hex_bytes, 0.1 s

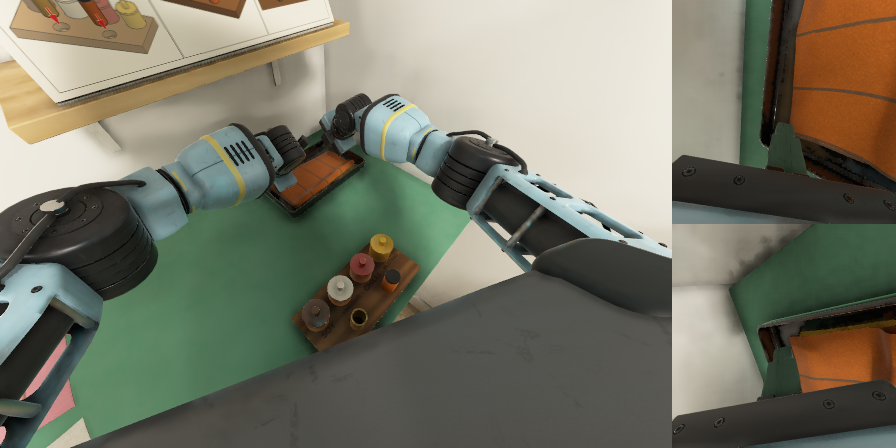R -29 444 635, -36 78 51, 52 62 -59, 0. L -182 443 475, -36 81 46, 51 59 -62, 0. Base. Head -19 54. Camera 482, 0 81 58, 100 0 0

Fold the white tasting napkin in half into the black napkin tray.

7FF80177F8017EB800FDC81180E779800800800F90800800800800800
